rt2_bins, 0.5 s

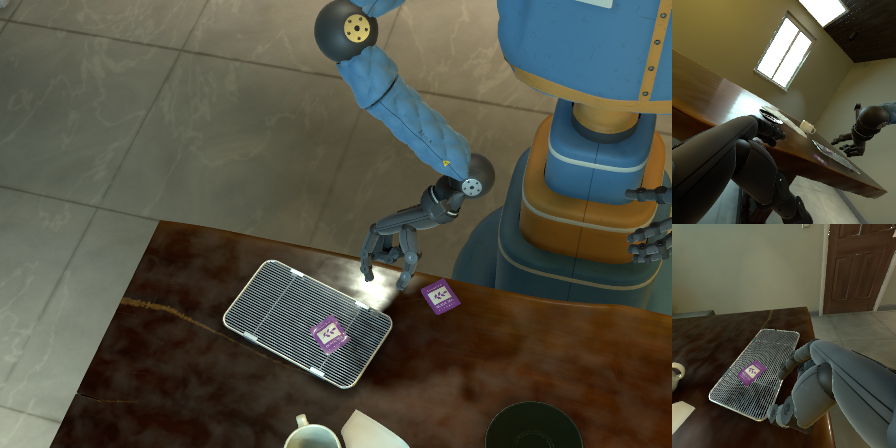R 501 -284 862, 67 -2 -74, -20 -97 -15, 22, tips 17 19 123, 26 73 125, 6 44 75, -13 40 66. L 271 83 833, 21 -94 -27, -97 -16 -19, 96, tips 17 13 122, 29 -106 123, 6 -107 125, -18 -107 121. Camera 1322 14 2271, -52 -24 -82, -30 95 -9

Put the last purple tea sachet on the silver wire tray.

0 64 183 116 121 138 128 195 128 128 128 128 128 128 128 128 128 128 128 128 128 128 128 128 128 128 0 128 128 128 128 128 128 128 128 128 128 128 128
